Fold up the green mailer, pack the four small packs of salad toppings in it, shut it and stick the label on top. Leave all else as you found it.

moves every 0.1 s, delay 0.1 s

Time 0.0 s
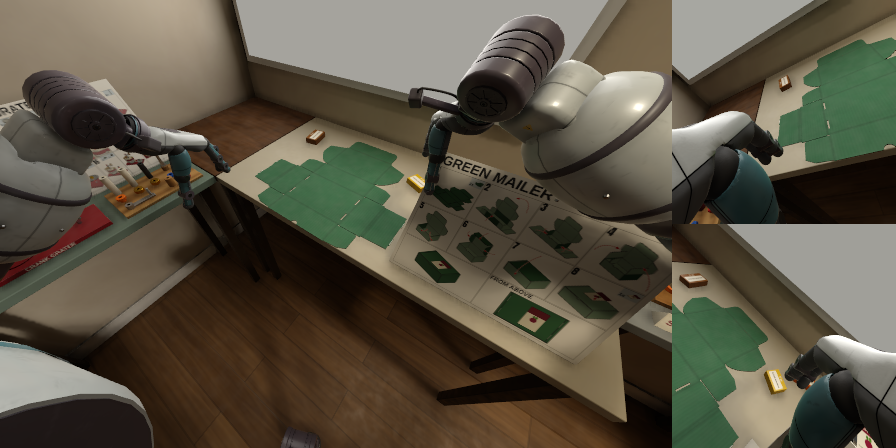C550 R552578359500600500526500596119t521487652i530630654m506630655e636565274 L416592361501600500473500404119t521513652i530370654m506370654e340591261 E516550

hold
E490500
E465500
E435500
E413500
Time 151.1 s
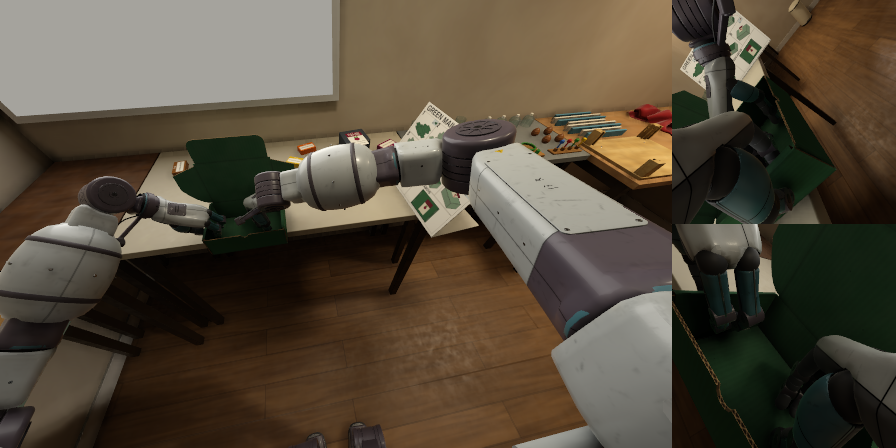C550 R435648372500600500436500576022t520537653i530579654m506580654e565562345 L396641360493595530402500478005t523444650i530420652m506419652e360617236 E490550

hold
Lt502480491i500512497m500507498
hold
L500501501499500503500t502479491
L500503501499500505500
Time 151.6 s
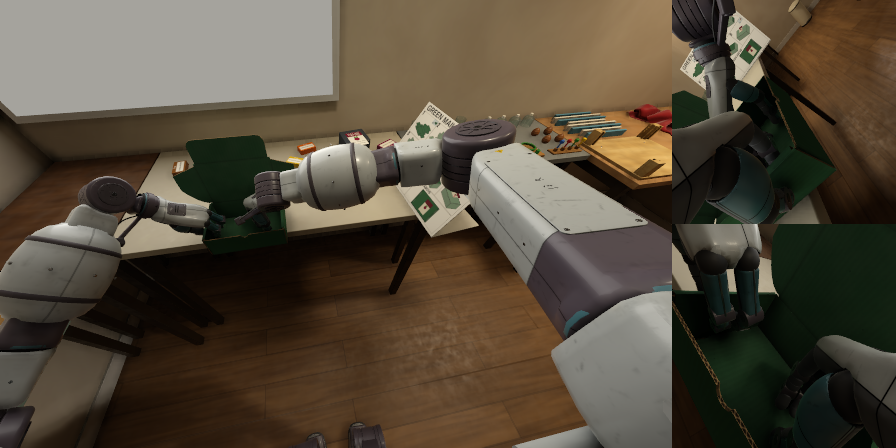C550 R435648372500600500436500576022t520537653i530579654m506580654e564562345 L396641360493595530402500479004t523445651i530421653m506420653e360617236 E490550

L500504501499500506500i499513496m500507498
L500505501499500506500
L500507501498500507500
L499509501498500507500t501481492i500512497
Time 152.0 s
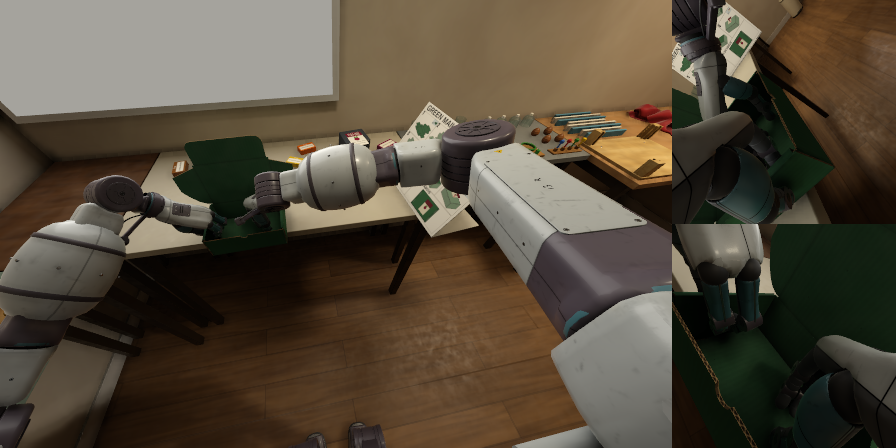C550 R435649372500600500436500576022t521538653i530580654m506580654e564563345 L396642360486595529403492479004t522445651i530420653m506420653e360616237 E490550

L499511501498500507500t502478490i500514496m501507498
L499513501498500506500
L498514501498500504500
Lt503476489m500506499
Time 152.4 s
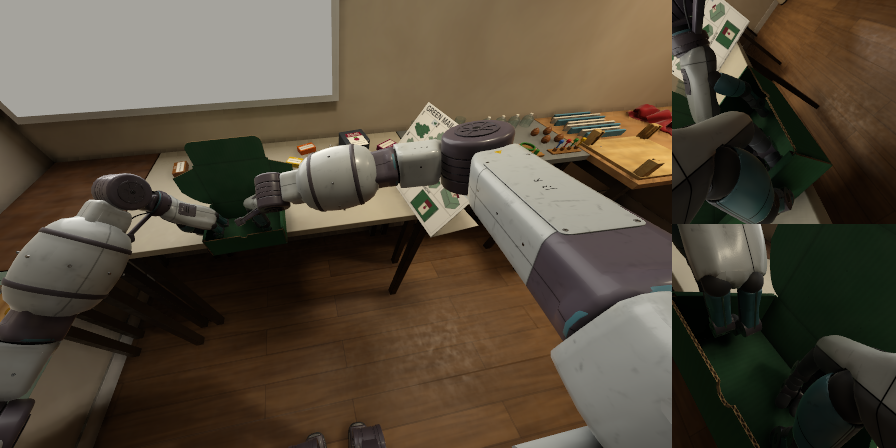C550 R435649372500600500436500576022t521539652i530581654m506581655e564563345 L396642360478593528404483479004t522445651i530420653m506421652e359615240 E490550

L497514501
hold
hold
R500492501 L498510501499500497500
R500473501e505483503 L498507501500500493500
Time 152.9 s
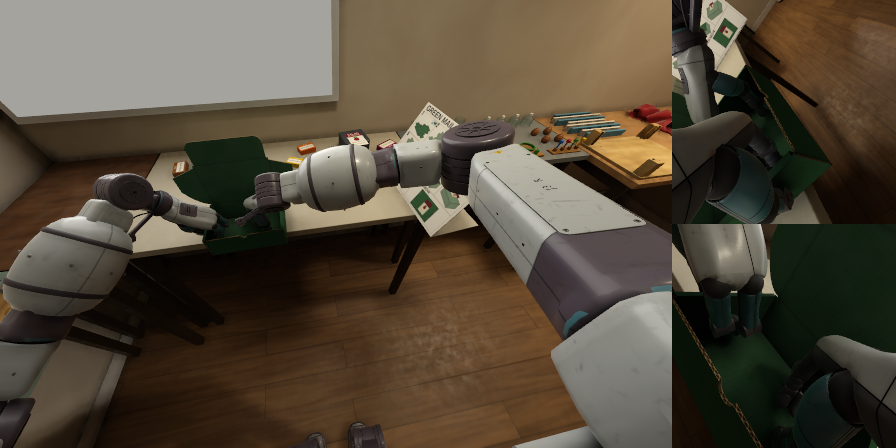C550 R435649372500600500436500576022t521539652i530581654m506581655e564563345 L396642360477593528404482479004t521445651i529420653m506421653e359615240 E490550

R500455502t500498500e507472504 L499503501501500492500
R505452501e510470502 L500500501501500492500
R511465500500500501500e515479500 L503499502501500493500
R509485500 Lm501507497
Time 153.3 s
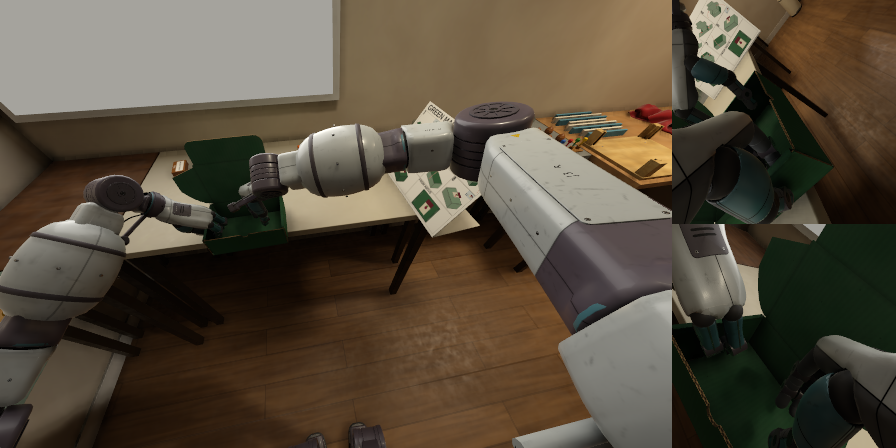C550 R437633371500600501436499577025t521535653i530581654m506581655e568554345 L397642360488595529402494479004t522444651i530420653m506420654e360616236 E490550

L503503500t502484494i500511497m500505498
Lt502486494i500510497
hold
hold
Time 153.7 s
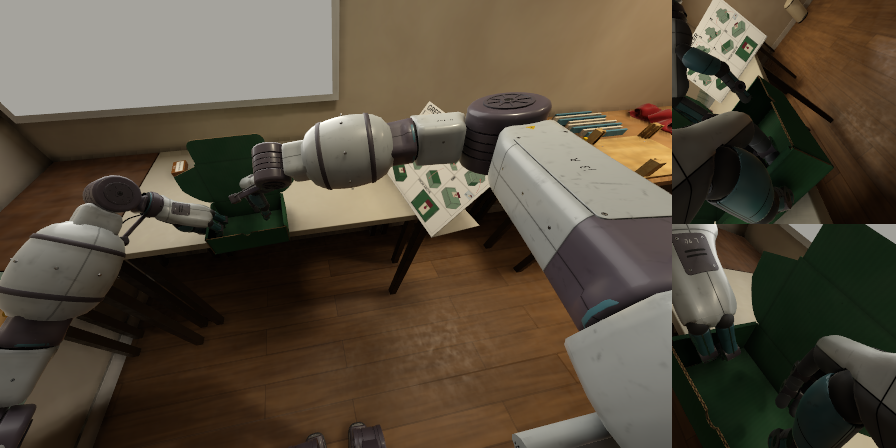C550 R439629371499600501436499577025t521535653i530581654m506581655e570551345 L397641360491595530402497479004t522444651i530419654m506419654e360616236 E490550

hold
R510485500500500501500 L501499500
R520472501500501502500 L502499501
R535473503501501504500e541486492 L511499504
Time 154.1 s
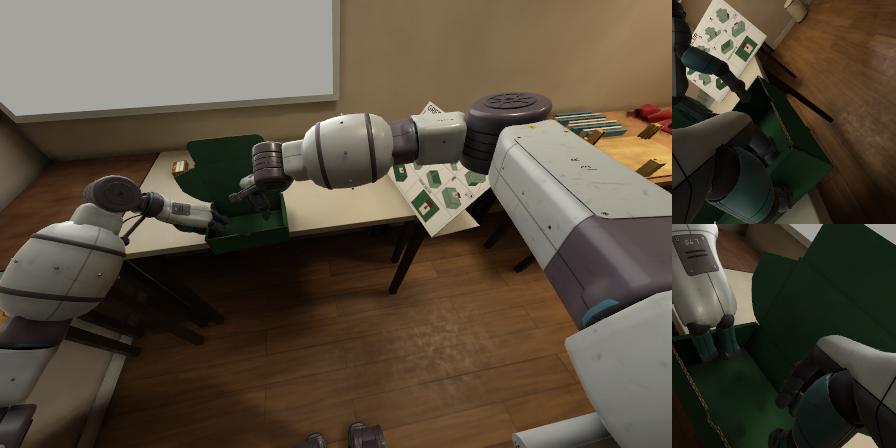C550 R440627371499600501436499577025t521535653i530581654m506581655e573550345 L398641360491595530402497479005t522444651i530419654m506419654e361616236 E490550

R547486503501501504500e552493487 L522501506500501500500
R554493504501502505500e558499482 L528501509500502500500
R555494504500502505500e559501478 L528501510
R554495504500502505500e558500475 L527501509500501500500
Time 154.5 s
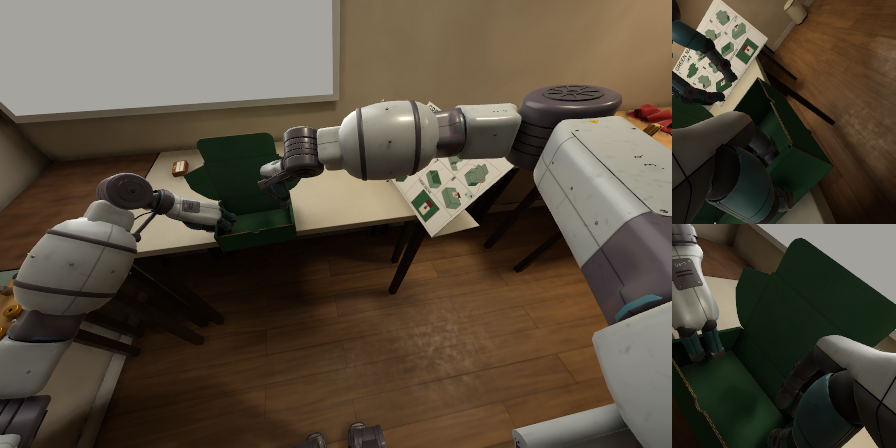C550 R458619373493600503438493578025t521535653i530581654m506581655e593547340 L405641363491595530402497480004t522444651i530419654m505419654e363618241 E490550

R553494503501502505500e555499472 L526501509500502500500
R552493503501502505500e554499469 L526500509
R553493504501502505500e551497467 L527500509500502500500
R553494504501501505500e549497464 L527501509
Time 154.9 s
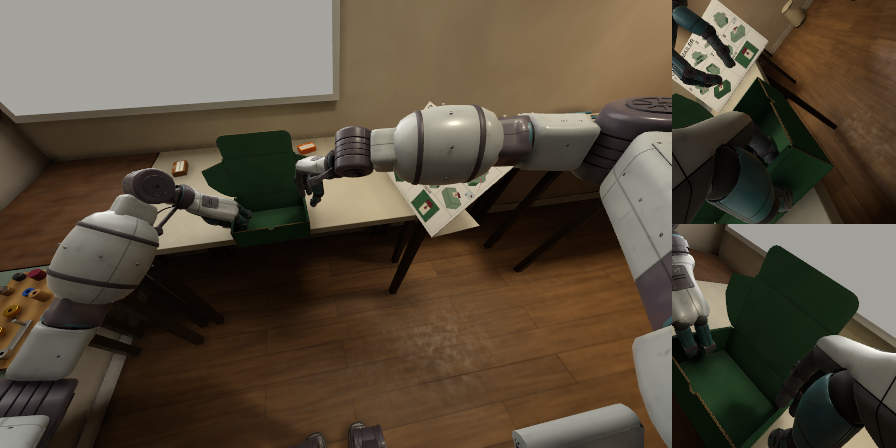C550 R480616374485599505441487579025t521535653i530581654m506581655e617547328 L416641367492595530402497482005t522444651i530419654m505419654e368620247 E490550

R549494503500501505500e544497464 L525501509500501500500
R531496502500501503500e526497477 L515499506
R511500500 L506502501
hold
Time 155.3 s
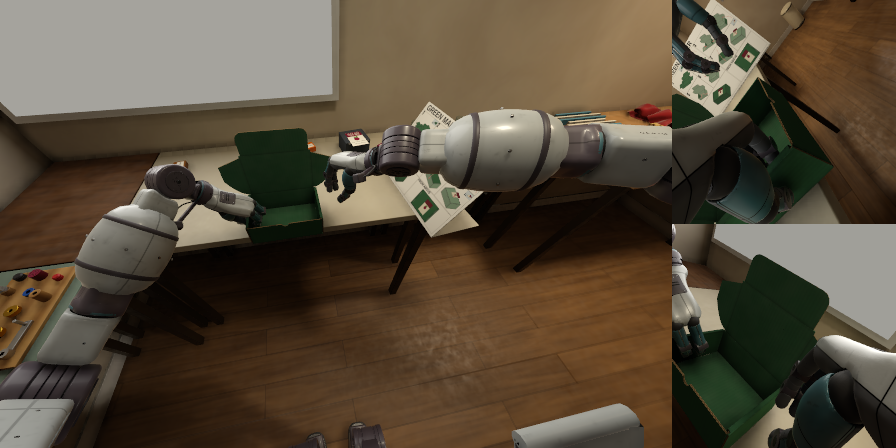C550 R499613376478597506443482580025t521535653i530581654m506581655e633546315 L426641370492595530401497484004t522444651i530419654m505419654e372622253 E490550

hold
hold
hold
L501500499
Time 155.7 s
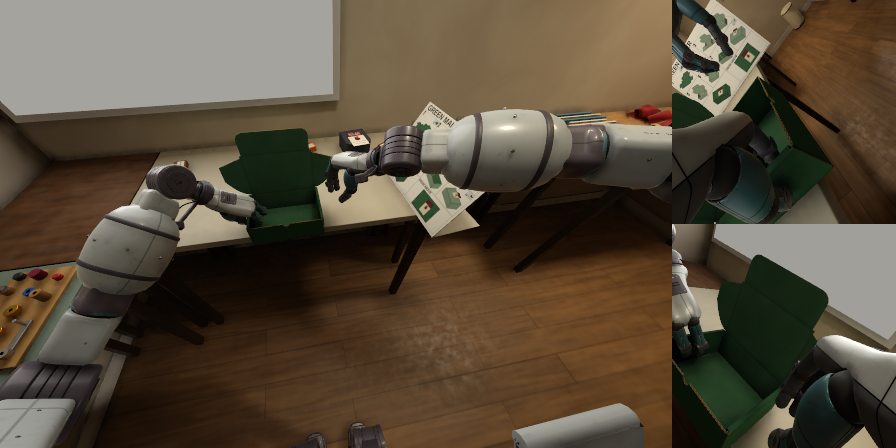C550 R499613376479598506443483580025t521535653i530581654m506581655e635545314 L426641370492595530401497484005t522444651i530419654m505419654e373622252 E490550

R501501500 L501499498
hold
Lt501486495i499511497m501506498
hold
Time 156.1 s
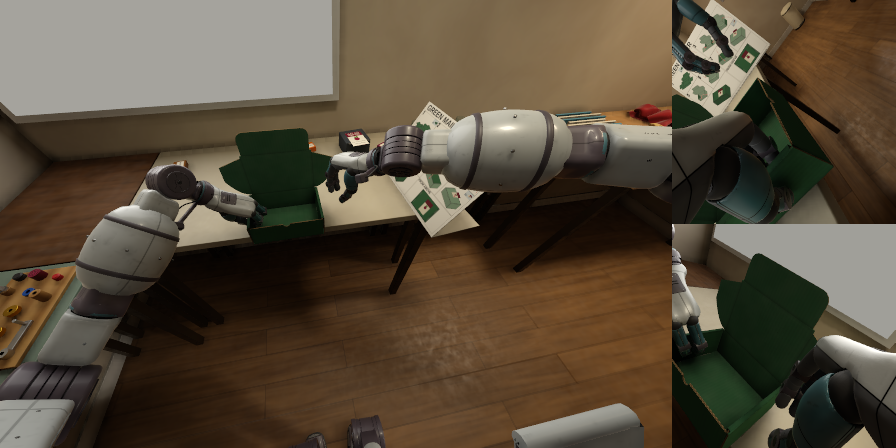C550 R499613376479597506443483580025t521535653i530581654m506581655e634545314 L426641370492595530401497484004t522444651i530419654m505419654e373622252 E490550

L501500500
hold
B504503500
Lt501486494i500512496m500507497 B510508500
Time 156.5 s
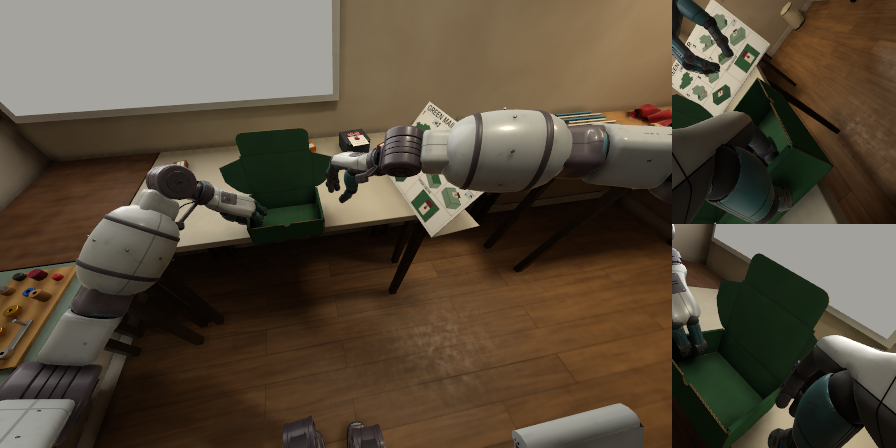C550 R499613376479597506443482580025t521535653i530581654m506581655e634545314 L426641370492595530401497484004t522444651i529419654m506419654e373622252 E490550

B518514500
B526520500
B533526499
B538530499
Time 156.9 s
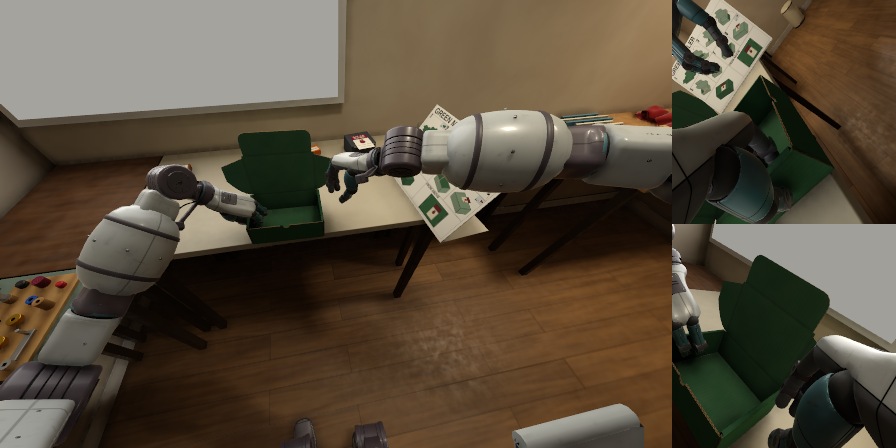C550 R499613376478597506443482580025t521535653i530581654m506581655e635546313 L426640370492595531401497484004t521444651i529420654m506419654e374622251 E490550

B542533499
B544535499
B545536499
B545536499
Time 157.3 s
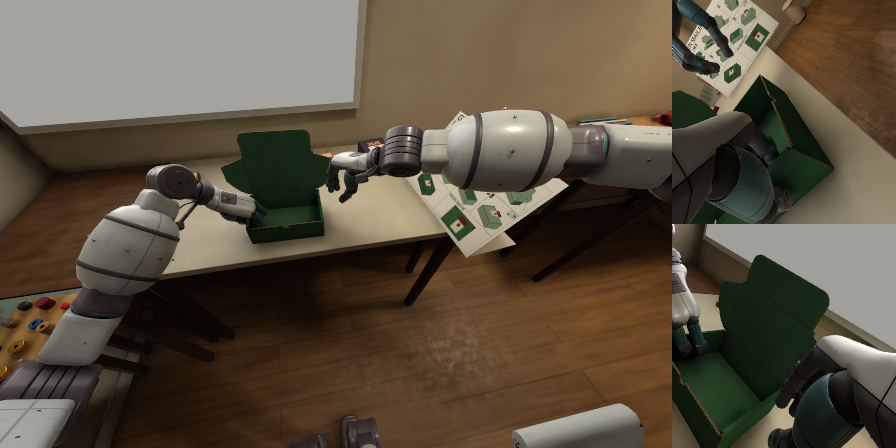C550 R499613376479597506443482580025t521535653i530581654m506581655e636545313 L426641370492595530401497484004t521444651i529420653m506419654e375622250 E490550

B543534500
B540531500
B535527499
B529523499
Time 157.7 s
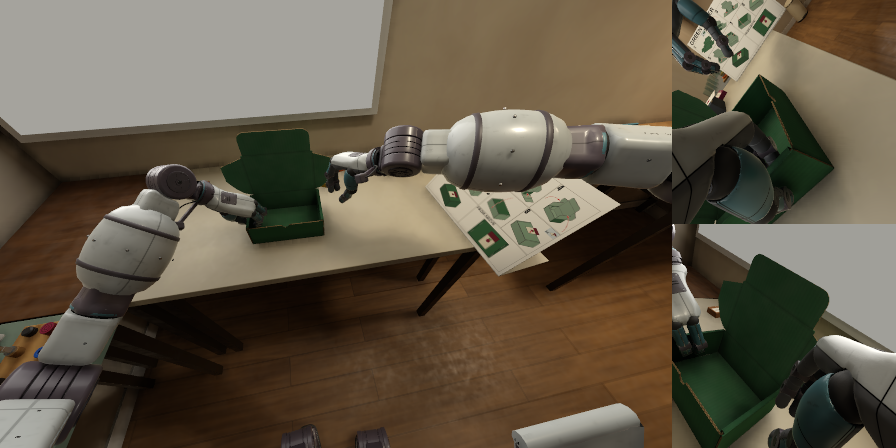C550 R499614375479598506443483580025t521535653i530581654m506581655e637545312 L427641370493595530401497484004t521444651i529420653m506419654e375622250 E490550

B522518499
B514512500
B507505500
R502499498
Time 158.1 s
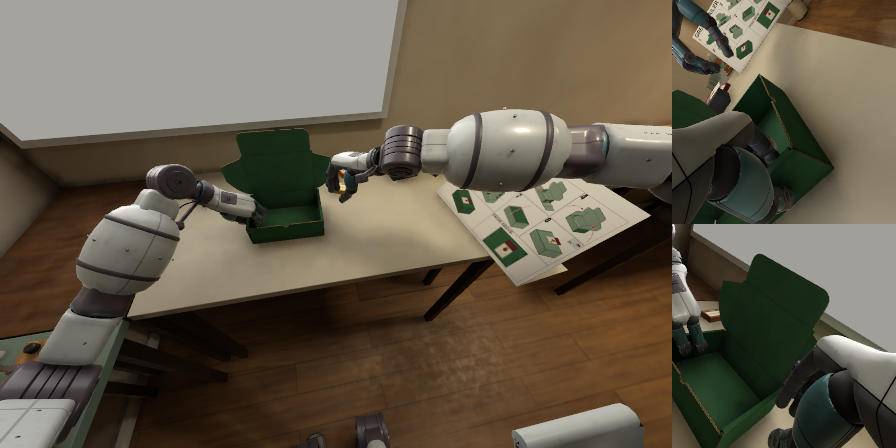C550 R499614375479598506443483580025t521535653i530581654m506581655e635545313 L427641370493595530401497484004t521444651i529420653m506419654e374622251 E490550

hold
hold
hold
hold
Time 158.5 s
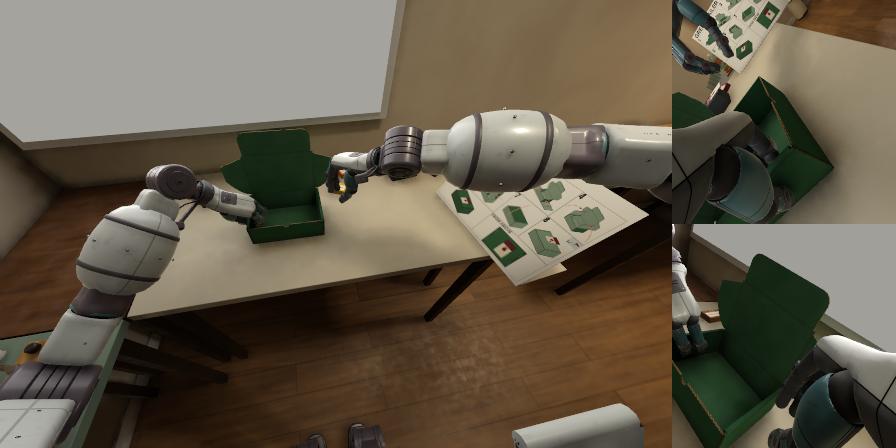C550 R499613376479597506443482580025t521535653i530581654m506581655e634546315 L426641370492595530401497484004t521444651i529419654m506419654e372622253 E490550

R524509511499502495500t500497500i500503500m500503499 Lt501491497i500507499m500504499
R547517524499504491500t500493500i500507500m500507499 Lt500499500i500501500m500501500
R548519540499505490500t500490500i500509500m500510500e504493497 L502498500t500501500i500499500m500499500
R532518553499505491500t500489500i500510500m500511500e488493512
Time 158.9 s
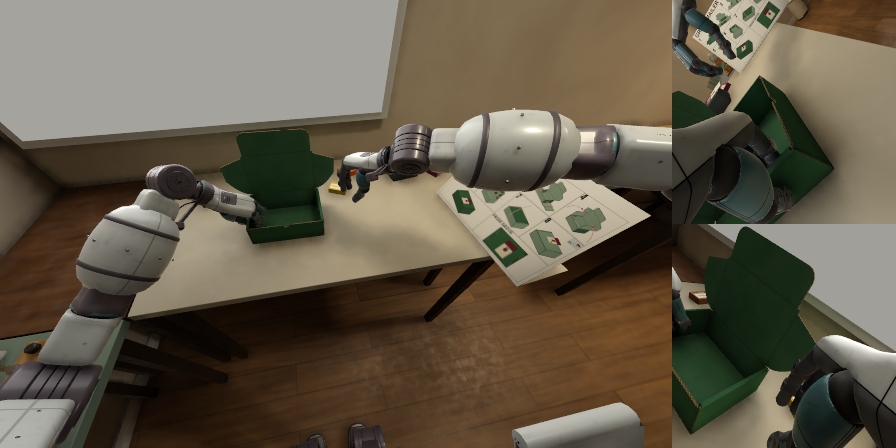C550 R512618382487599506445488583035t521530653i530586654m506586654e637545312 L426641370492595530401497484007t521445652i529419654m506419654e373622252 E490550

R513515564499504492500t500489500i500511500m500511500e473495525 L499500501t500500499i500499499m500499499
R499512569500503493500t500489500i500511500m500511500e463498532 Lt500501500i500499500m500499500
R490510570500503494500t500491500i500509500m500508500e455500536 Lt500504500i500496500m500496500
R487508569500503495500e451501535 L500497500t500515501i500491501m500492501
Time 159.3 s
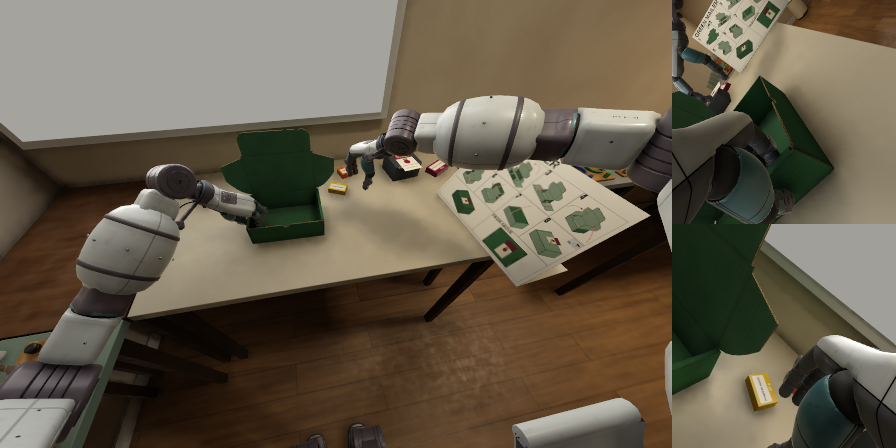C550 R517624409498600504448495585063t521516653i530600654m506600654e628543320 L426641370492595530401497484010t521447652i529417654m506417654e373622252 E490550

R487506569501502495500e447503534 L501485499t500522501i500488500m500489500
R486507570501502495500e443506531 L500473499t500523501i500488500m500489500
R485508570501502495500e438509530 L499464500t500518500i500488500m500489500
R485507565502502496500e438510525 L497458499t500514500i500489500m500489500
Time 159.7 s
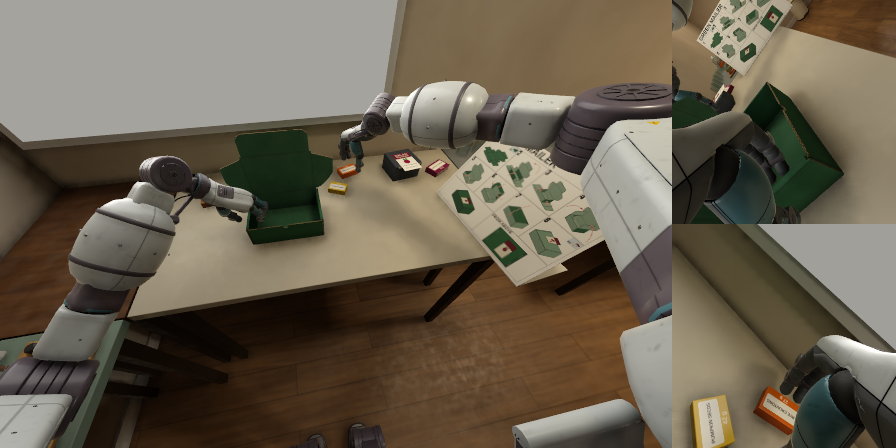C550 R512627438505600503451500587069t521513653i530603654m506603654e605544335 L426633370492595530401497484047t521470653i529403654m506404654e372620254 E490550

R490506541 L487459495499499499500t500513500i500489500m500489500
R496500515502501499500 L473460492498498499500t500511500i500491500m500491500
L456478493496498498500i500496500m500496500
R500499498 L443498498494497498500m500500501
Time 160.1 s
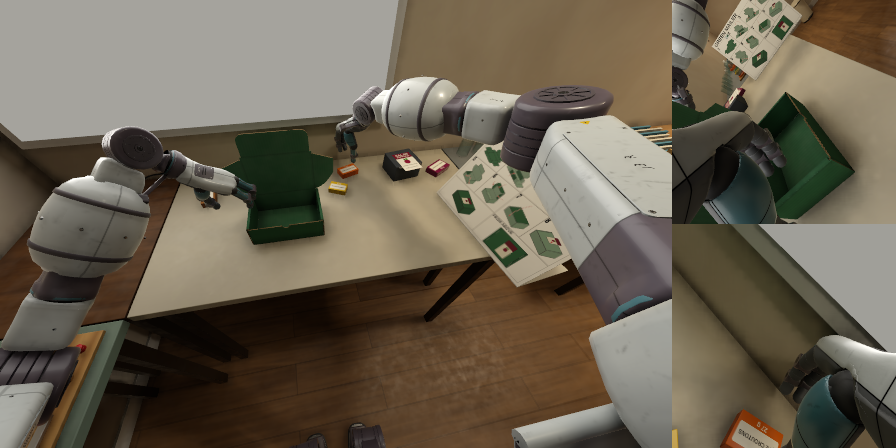C550 R509629452508600503452501588070t521513653i530603654m506603654e588547341 L418617367492596529402497482076t521486653i529389654m506391654e367613257 E490550

L437511511493495498500i500502500m500502500
L440515525493495498500i500502500m500503500
L451515540494495498500i500503501
L462513550494496498500i500503500m500503500
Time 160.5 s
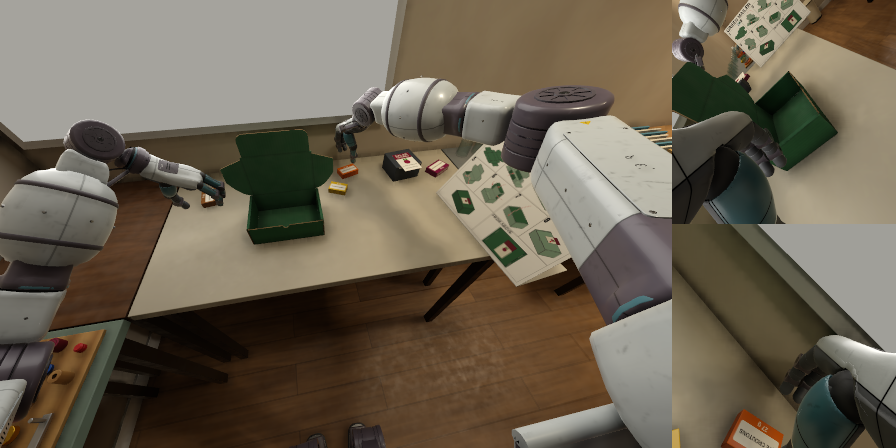C550 R509629452508600504452500588070t521513653i530603654m506603654e589547342 L393621374495598519403500477076t521488653i529391654m506393655e362607257 E490550

L471511557495496499500i500503500
L477510560496496500500i500503500m500502500
R500500500 L482509555497497500500
L484507548498497500500i500503500m500501500
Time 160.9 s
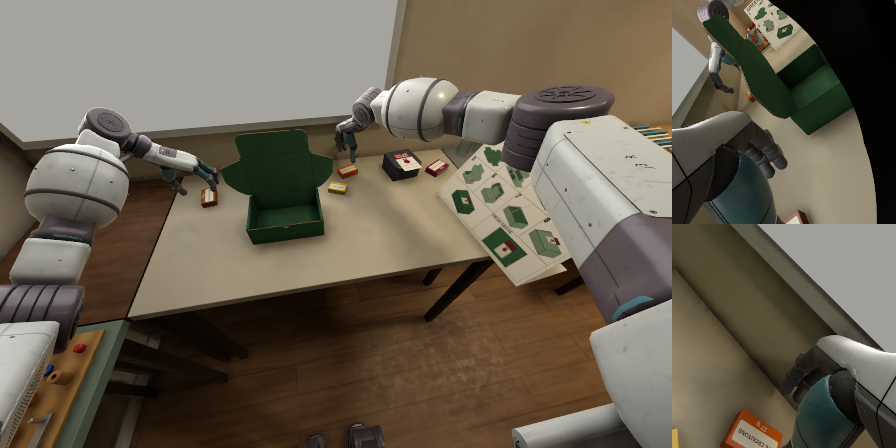C550 R509629452508600504452500588070t521513653i530603654m506603654e588547341 L381626397498599511404501471073t521488653i529395655m506396655e369597278 E490550

L487506540498498501500
L493503524
hold
hold
